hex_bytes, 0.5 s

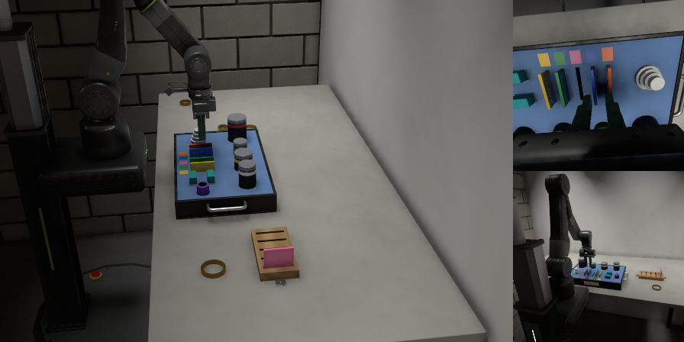R -171 776 1628, 0 100 0, -13 0 99, 20. Base. Camera 903, 0 49 87, 100 1 0

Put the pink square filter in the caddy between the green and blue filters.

65923C6F8800800800D16800800800
